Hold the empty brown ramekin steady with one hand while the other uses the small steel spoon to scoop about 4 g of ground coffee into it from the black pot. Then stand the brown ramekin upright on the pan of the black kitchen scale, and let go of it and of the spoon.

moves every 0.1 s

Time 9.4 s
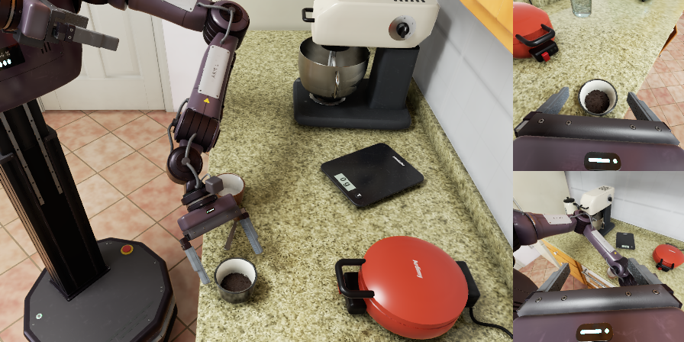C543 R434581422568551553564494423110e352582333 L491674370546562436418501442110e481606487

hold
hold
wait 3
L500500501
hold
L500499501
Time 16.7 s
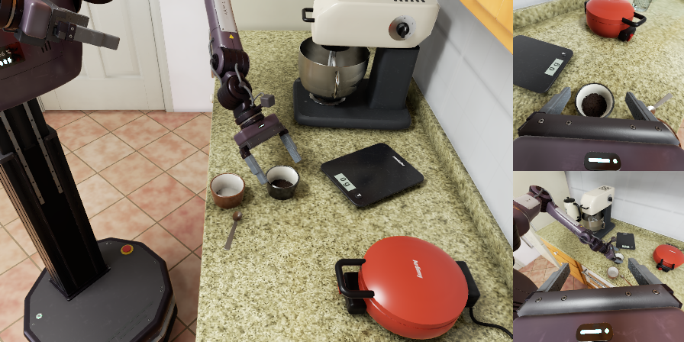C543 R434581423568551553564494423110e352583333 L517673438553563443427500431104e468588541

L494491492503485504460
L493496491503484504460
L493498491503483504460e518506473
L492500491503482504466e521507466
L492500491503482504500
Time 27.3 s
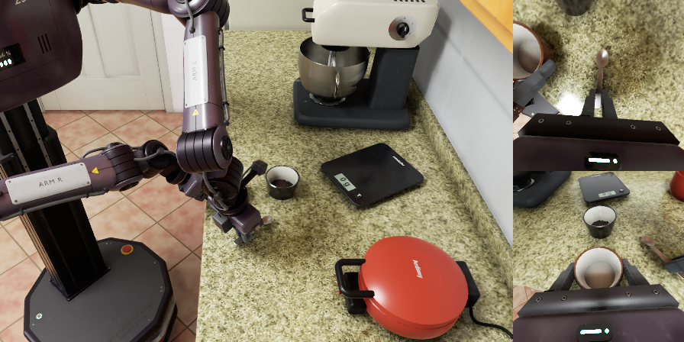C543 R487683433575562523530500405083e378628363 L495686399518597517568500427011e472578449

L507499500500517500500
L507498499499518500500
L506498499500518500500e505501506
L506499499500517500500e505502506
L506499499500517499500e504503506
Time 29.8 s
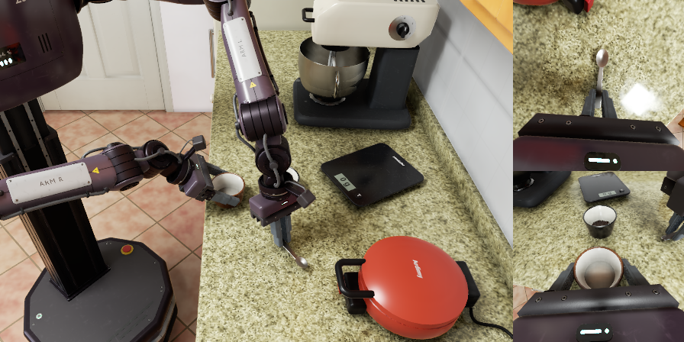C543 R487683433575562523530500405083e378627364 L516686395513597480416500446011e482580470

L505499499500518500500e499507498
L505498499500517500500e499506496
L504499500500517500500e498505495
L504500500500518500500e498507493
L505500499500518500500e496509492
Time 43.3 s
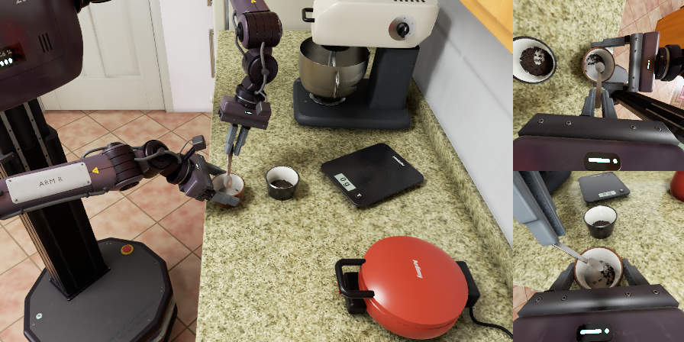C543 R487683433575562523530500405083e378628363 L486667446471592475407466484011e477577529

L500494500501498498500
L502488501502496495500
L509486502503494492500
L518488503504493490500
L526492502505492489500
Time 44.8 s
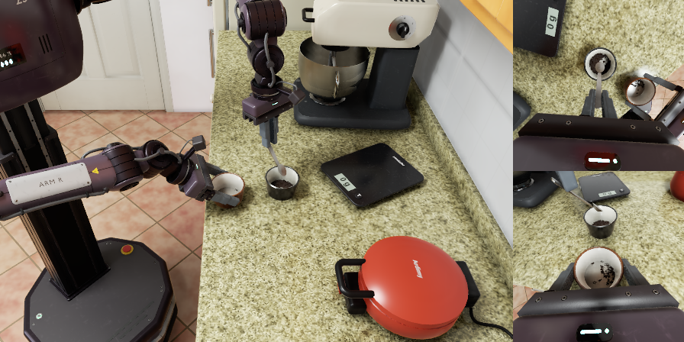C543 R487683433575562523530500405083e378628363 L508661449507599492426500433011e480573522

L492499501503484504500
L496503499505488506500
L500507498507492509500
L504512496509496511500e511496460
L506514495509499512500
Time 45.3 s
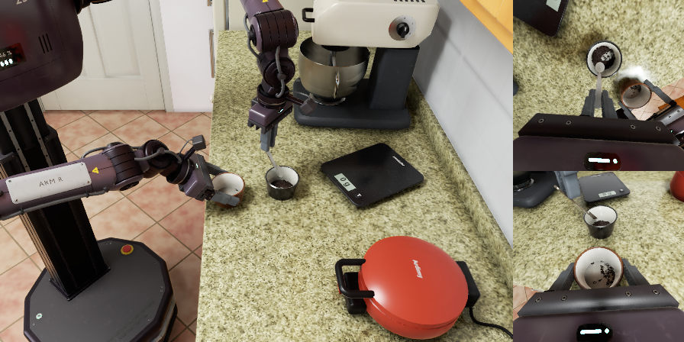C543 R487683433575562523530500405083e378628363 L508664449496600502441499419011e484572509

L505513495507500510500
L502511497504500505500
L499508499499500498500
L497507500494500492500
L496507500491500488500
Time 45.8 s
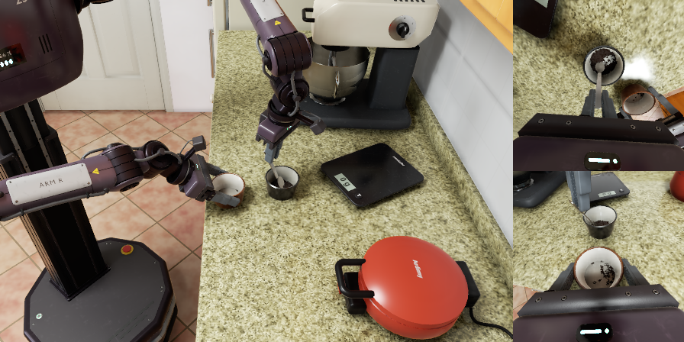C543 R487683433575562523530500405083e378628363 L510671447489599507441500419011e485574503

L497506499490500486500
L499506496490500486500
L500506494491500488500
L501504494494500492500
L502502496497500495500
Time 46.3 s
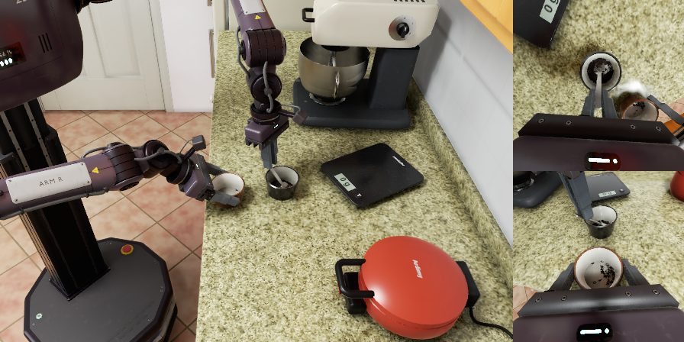C543 R487683433575562523530500405083e378628363 L510675445512599491441499419011e482577517

L499501498496500494500
L496501501494500492500
L495500504492500489500
L494499504490500486500
L494498503489500485500
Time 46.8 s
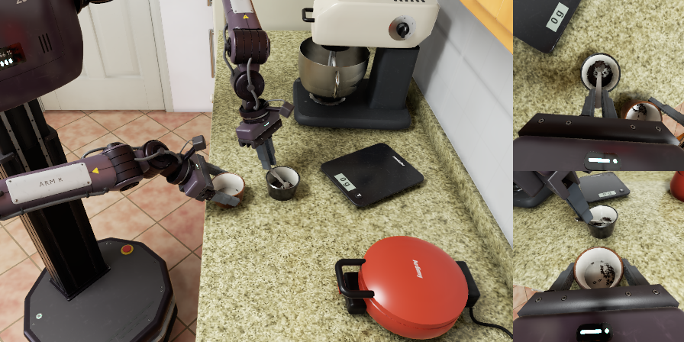C543 R487683433575562523530500405083e378628363 L509676445529593478441500419011e478580528

L495498502489500485500
L495499501489500485500
L495500501490500485500
L495497502490501486500
L494494503491502488500
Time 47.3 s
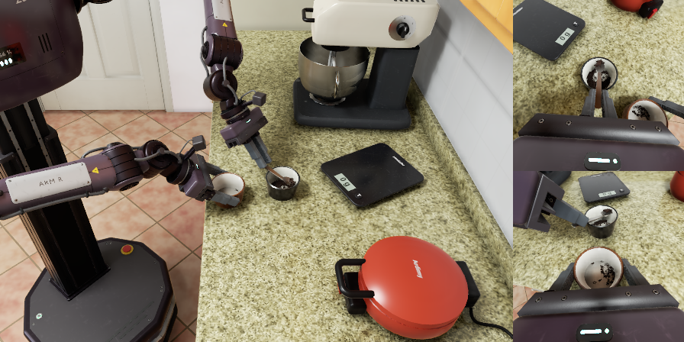C543 R487683433575562523530500405083e378628363 L507675446552576461441500419011e468584542

L492493505494506492500
L489494506497512496500
L487495506499516499500
L487497506500518500500
L487498505500519500500
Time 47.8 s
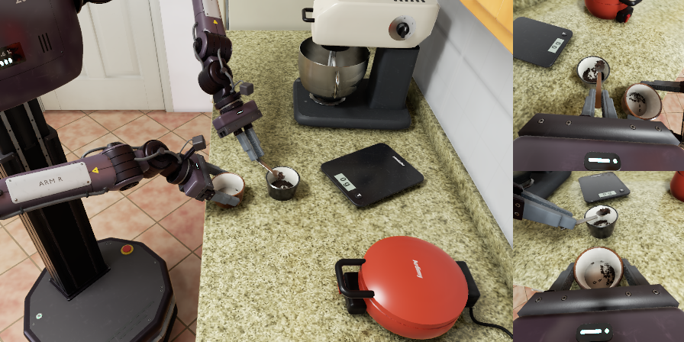C543 R487683433575562523530500405083e378628363 L502673450547570446424500435011e458583552

L487499505501518500500
L488498504501518500500
L489498503501519501500
L490498502501518501500
L489499502500518500500
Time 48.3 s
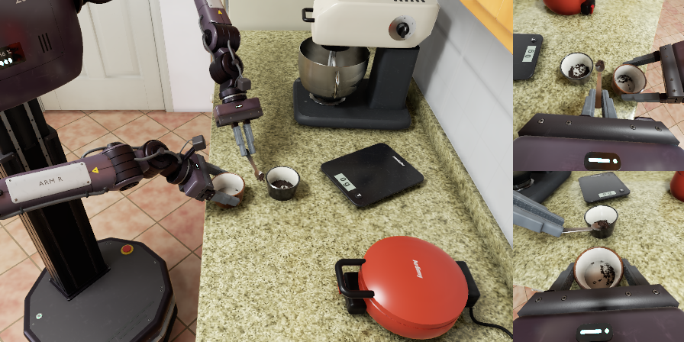C543 R487683433575562523530500405083e378628363 L496672452525571434406500466011e452582556

L489499501500518500500
L490498500501518500500
L490498498501519500500
L490498497501518501500
L491498497504514503500
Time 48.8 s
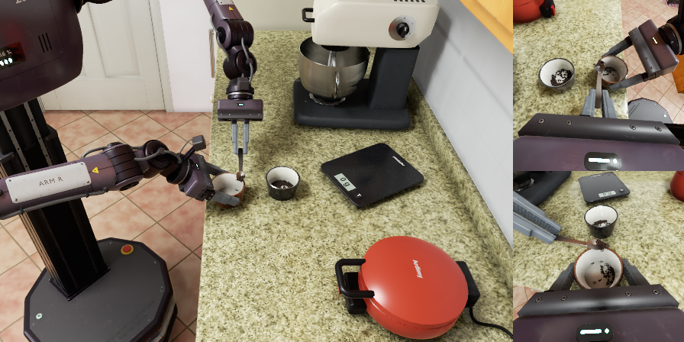C543 R487683433575562523530500405083e378628363 L491672452500572430400500500011e455582554

L492496497507509504500
L493494497510502507500
L493494497513497509500
L494494496515496509500
L494494496516496509500
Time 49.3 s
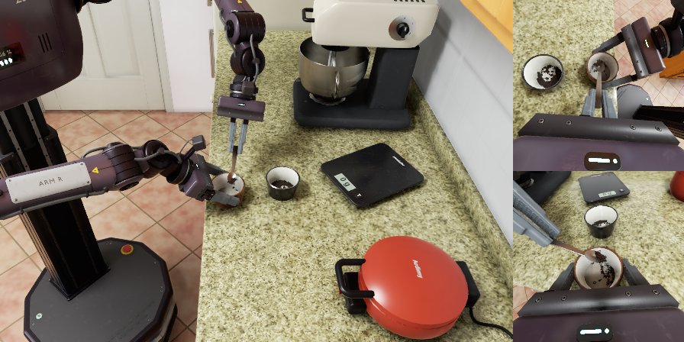C543 R487683433575562523530500405083e378628363 L488670450486583446401486503011e462582548

L495494495516495509500
L496494494515495509500
L496494494515496509500
L496495495514496509500
L497496495511496507500
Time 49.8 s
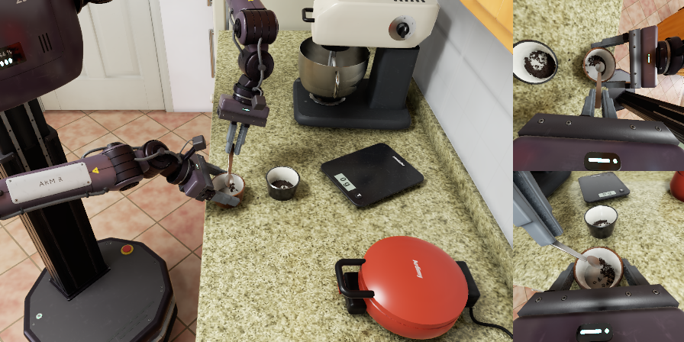C543 R487683433575562523530500405083e378628363 L486667447474592470406470487011e474582533

L497497496508497504500
L498498499504499502500
L498498500
hold
hold
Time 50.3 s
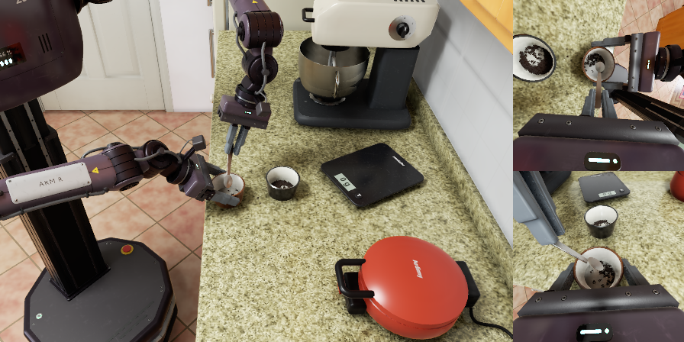C543 R487683433575562523530500405083e378628363 L486666446471593476407467483011e477581528

hold
hold
L503495501500503499500
L508490502501507497500e503493491
L515487503502511494500
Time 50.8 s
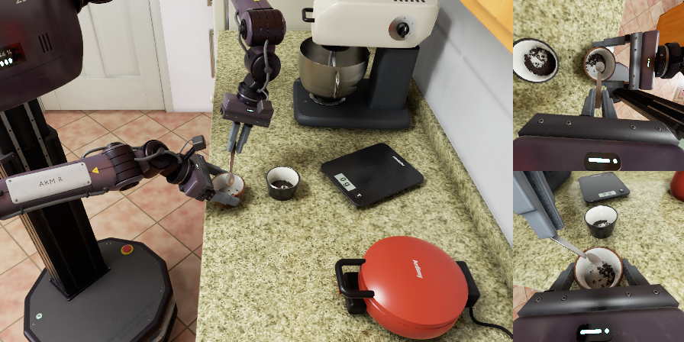C543 R487683433575562523530500405083e378627363 L487665447471593477406468486011e478580527

L522487504502514493500
L525492505503516492500
L526496505503516492500e508487483
L526497505502516492500e506484482
L526497505502516491500e505486482
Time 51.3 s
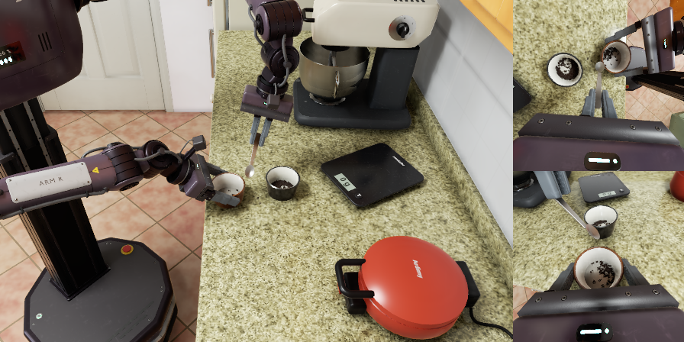C543 R487683433575562523530500405083e378627364 L501661449480597488403481512011e481574520

L525497506503516491500e504488485
L525496505503516492500
L524497504502516492500
L523498504503516492500
L518501502505514491500
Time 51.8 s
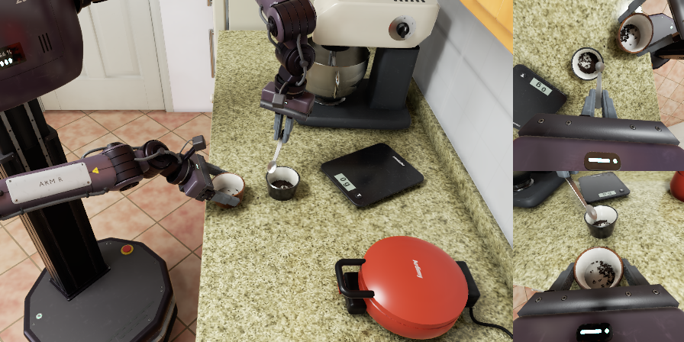C543 R487683433575562523530500405083e378628363 L517660452494600498410495544011e483569513

L512504499507510491500
L502510496511506491500
L495515493513502491500
L493516492512500492500
L494515494509500495500
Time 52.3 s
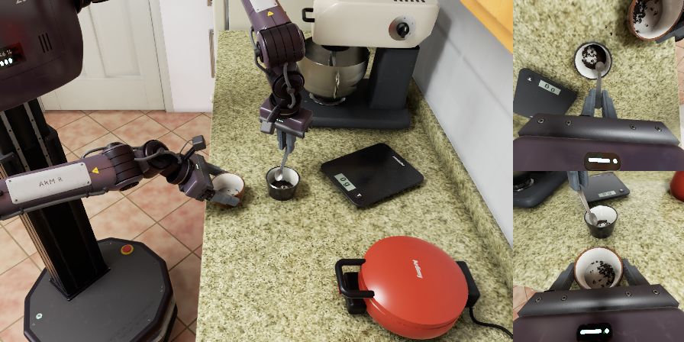C543 R487683433575562523530500405083e378627363 L519666450509598516415500553011e485569499

L497511498502500499500
L500508501495500503500
L503506502489500506500
L504506501485500508500
L503506498484499509500
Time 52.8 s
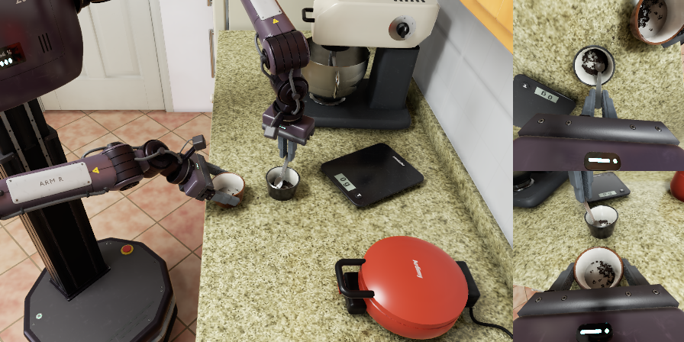C543 R487683433575562523530500405083e378628364 L520672449504600507415500553011e485572504

L502507496485500509500
L501506494488500507500
L500504493491500505500
L499501495494500503500
L499500498495500503500
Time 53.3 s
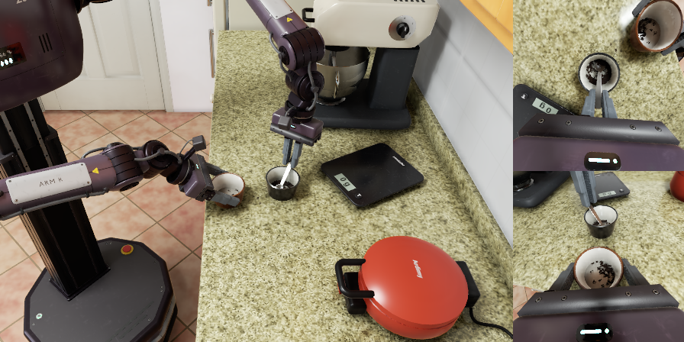C543 R487683433575562523530500405083e378627363 L522675446492599487415500553011e484576510

L499500502492500505500
L500500504488500508500
L501499505485500509500
L502498505484500509500
L501498504484500509500
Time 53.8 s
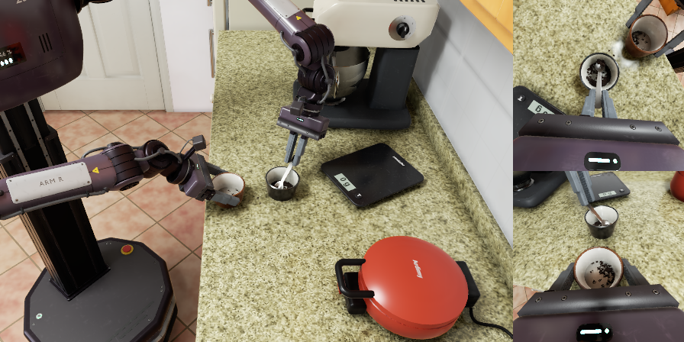C543 R487683433575562523530500405083e378628363 L523675448477591464415500553011e483580516

L500499503484500509500
L500499502485500509500
L499497503486500509500
L493494502489500507500
L485492502493499504500
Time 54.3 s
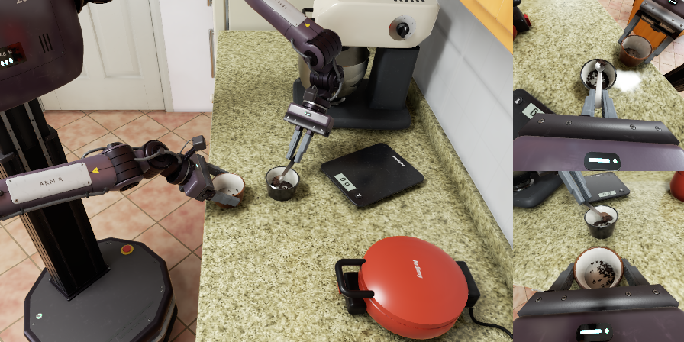C543 R487683433575562523530500405083e378627363 L523675450464574443415500553011e482585517

L473493500
L463495498
L458496497501501499500
L459497497502500499500
L466497497504499500500
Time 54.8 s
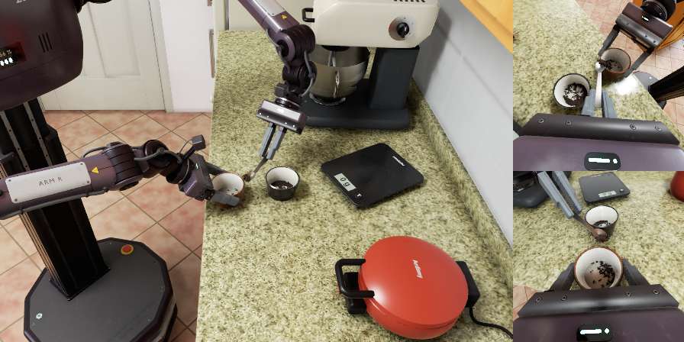C543 R487683433575562523530500405083e378627363 L506672449464572441415500553011e475584533

L472496497507499501500
L481494497512497501500
L489494498516496502500
L492494497518496502500
L493493497518496502500e514492478
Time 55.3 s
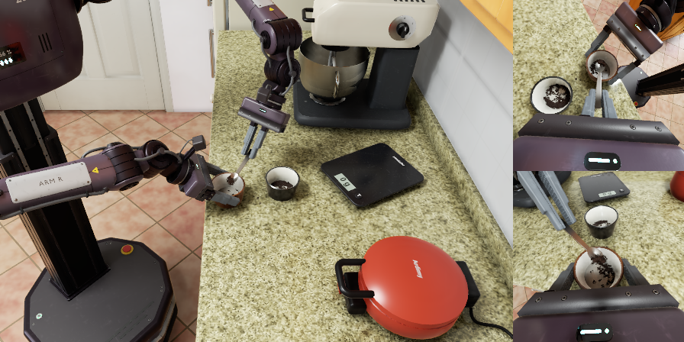C543 R487683433575562523530500405083e378627363 L495670448465584458412486546011e475582532

L493493496518495502500
L493494495518495501500
L493495495518496501500
L494494494517496502500
L495496495514496502500
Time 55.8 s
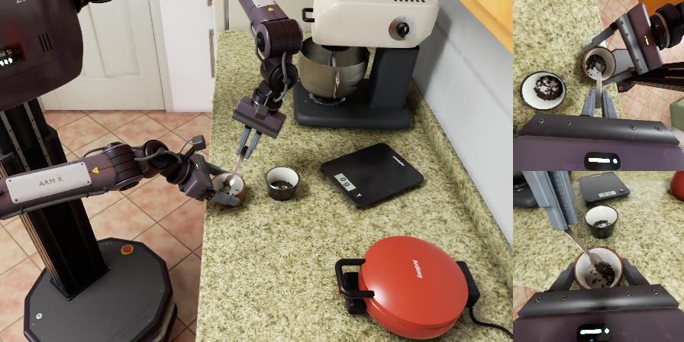C543 R487683433575562523530500405083e378627363 L493667445465592483410471532011e482579517

L496497497509498501500e506493476
L497498499504499500500e503493487
hold
hold
hold
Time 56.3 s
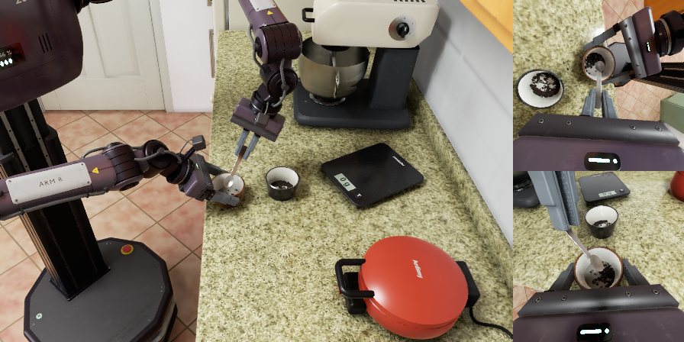C543 R487683433575562523530500405083e378628363 L492667444464593492409467525011e484576512

hold
hold
hold
L500494501501499498500
L502489502501497495500
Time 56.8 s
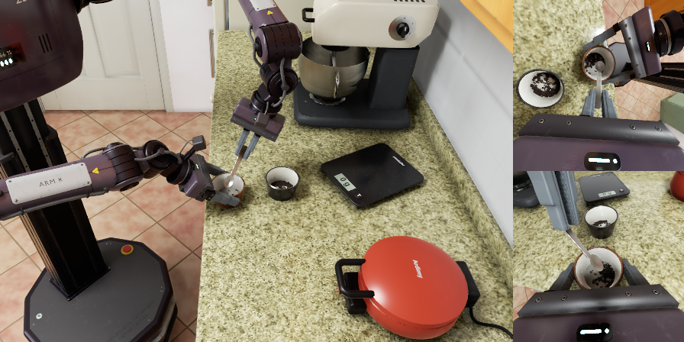C543 R487683433575562523530500405083e378628363 L492666444465593493409468524011e484576512

L507486500502496492500e499488503
L514485498502494490500e499486498
L521489494503494488500
L526495493503494489500
L528497491502494489500
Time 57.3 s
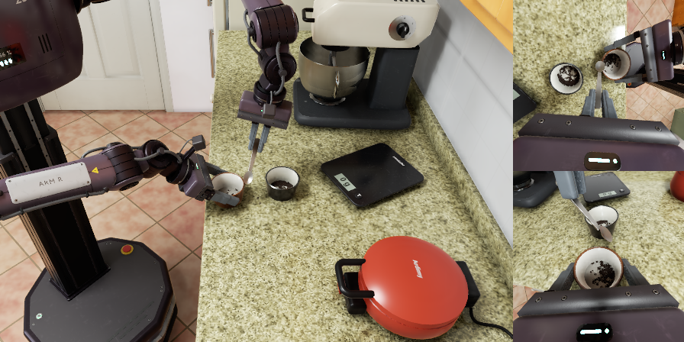C543 R487683433575562523530500405083e378628363 L502660442484598494402485513011e483571511

L528497491502494489500
L527497491502494489500
L525497491502494489500
L518498493502495492500
L511498496501495495500
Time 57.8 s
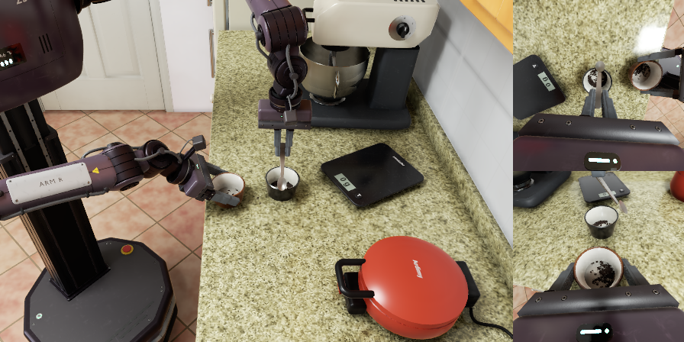C543 R487683433575562523530500405083e378628363 L517659437503600497400503502011e484570504

L505499499500486497500
L500499500499473499500
L498499500498461501500e501500495
L498498500497453501500e500496496
L498498500497449501500
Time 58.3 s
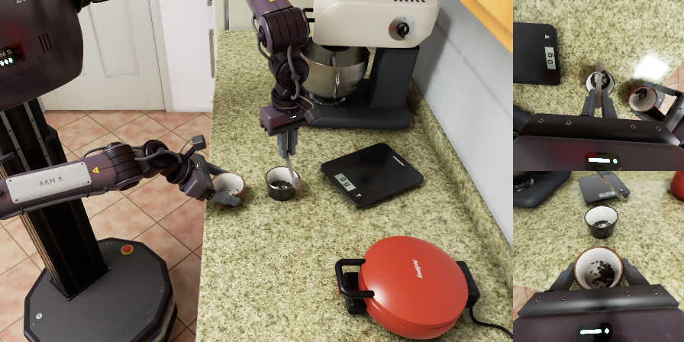C543 R487683433575562523530500405083e378628364 L518659437506600497415503447011e485569504

L498499500497448502500e501501495
L498500500497448502500
L498499499497449501500e501502495
L498499501498448501500e500497495
L498498500497448501500
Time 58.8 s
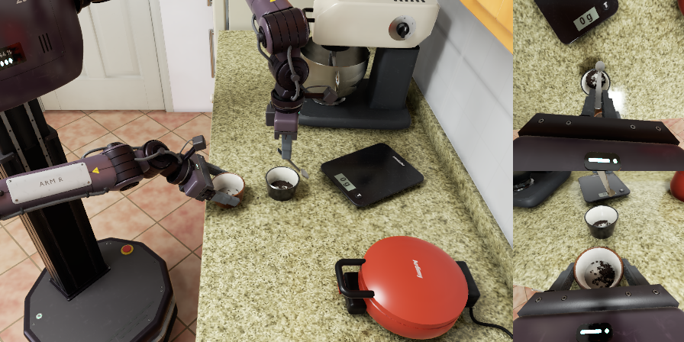C543 R487683433575562523530500405083e378628363 L518660437505600497488498401011e485569503

L498498499497449501500e501503497
L498500501498449502500e501500494
L499499500497448501500
L499499500497448501500e500499498
L498499501497448502500e500496496
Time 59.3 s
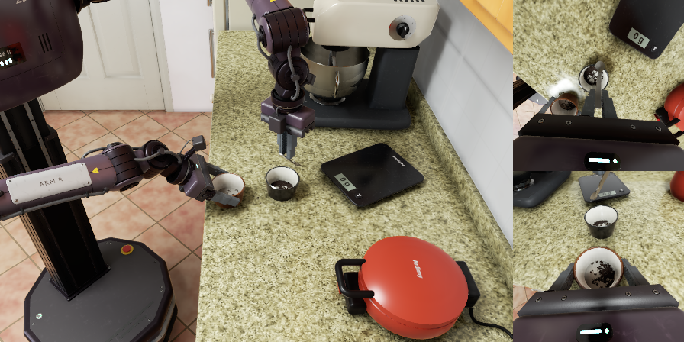C543 R487683433575562523530500405083e378628364 L518660437505600497583494444011e485570504

L498498500497448501500
L498499500498448501500e501501495
L498499500498450502500
L499498499497458501500e500500497
L498500500498467501500
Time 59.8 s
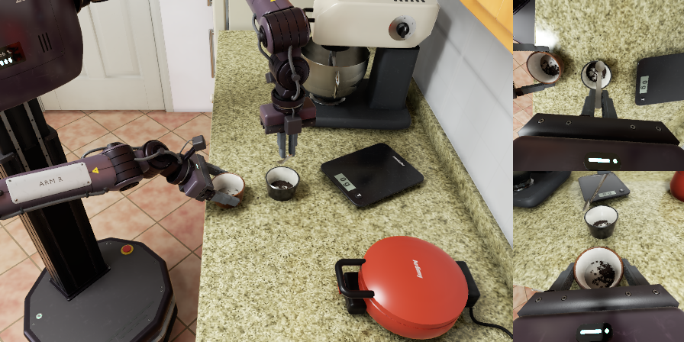C543 R487683433575562523530500405083e378628363 L518660437505600497594496533011e485570504

L499500496500480503500
L501501492502491505500e503500475
L504503485504495508500e502496458
L505505481505495511500e499497445
L504504483504496509500e497502450
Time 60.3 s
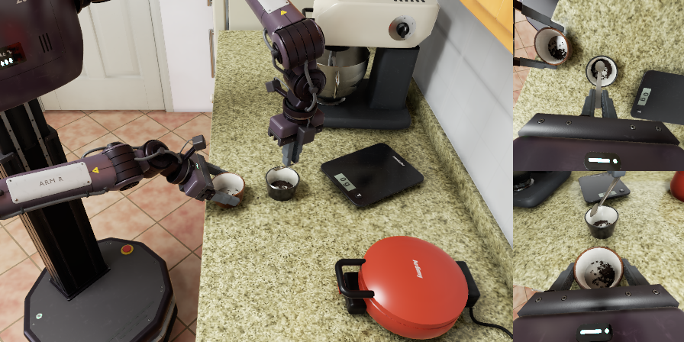C543 R487683433575562523530500405083e378628363 L520661431492600503584505554011e485569488

L502502488502497505500e496503464
L499500495501498502500e497503479
hold
hold
hold
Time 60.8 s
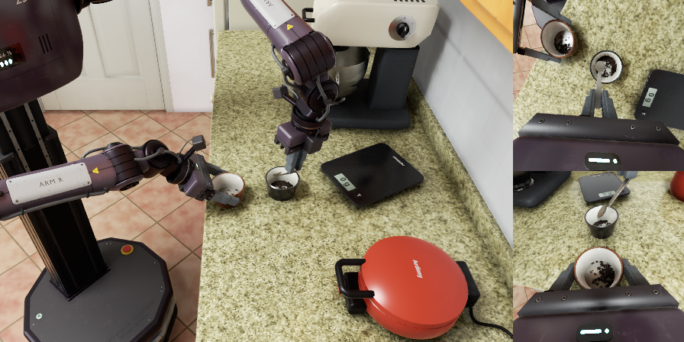C543 R487683433575562523530500405083e378628363 L521662428487599505582508557011e484569479

hold
L498499500500500500500
L498502501499500500500
L497506502498501500500
L496511502496502500500
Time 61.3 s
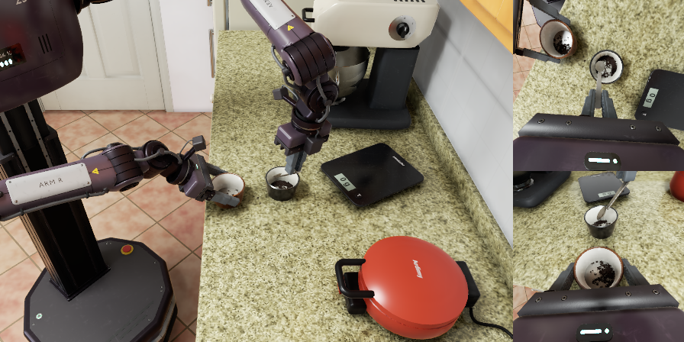C543 R487683433575562523530500405083e378628363 L521664428487599503582509556011e484570481

L495517502494503500500
L494519503494503499500
L495515503494503498500
L495509502495505498500
L494504500497510499500
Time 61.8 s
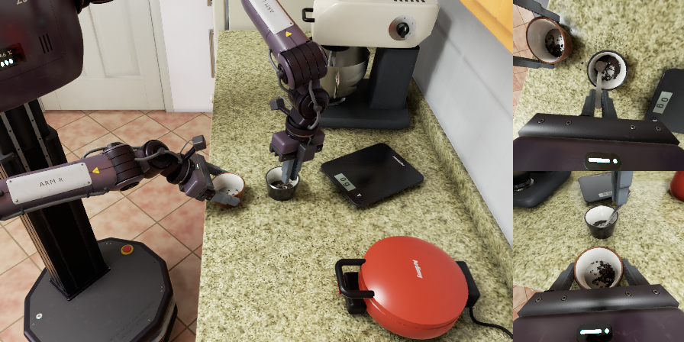C543 R487683433575562523530500405083e378628363 L520672429489599494586513549011e486574490

L493501499499514500500
L493500499500517501500
L493499500501518501500
L493499501501518501500
L493499501501518501500
